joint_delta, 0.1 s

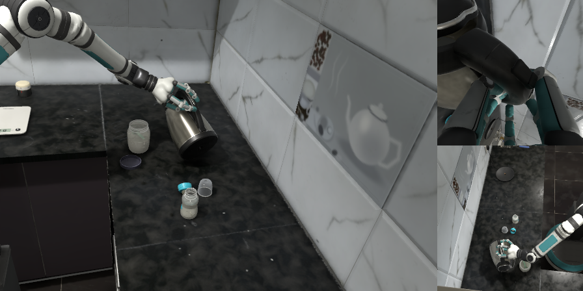R joints 52 49 83 83 -47 -7, 386 -715 231, -22 -89 -39, -76 -9 64, 36, tips 0 -8 138, 26 -13 145, 12 16 151, -30 39 148, -9 -3 146. Torso joints 751. Camera -779 -377 854, 78 -31 -55, -29 -95 12

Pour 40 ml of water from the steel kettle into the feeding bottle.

R499504501494497508485t500511490i499499500m497497498r500500500l512503493
